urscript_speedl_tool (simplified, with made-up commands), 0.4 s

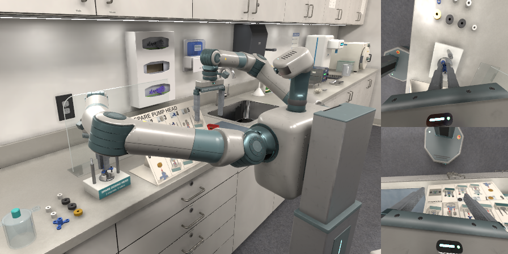R 86 380 1219, 0 100 0, -79 0 -61, 128. L -336 511 977, 0 100 0, -95 0 30, 14. Base. Camera 615, 0 34 94, 100 0 0

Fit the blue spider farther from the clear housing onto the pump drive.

right: speedl(in_tool([0.000, 0.000, 0.000, 0.00, 0.00, 0.00]), a=5)
right: rq_move(0)
left: speedl(in_tool([0.002, 0.000, 0.027, 0.00, 0.00, 0.00]), a=5)
left: rq_move(239)
set_base([0.000, 0.000, 0.000])
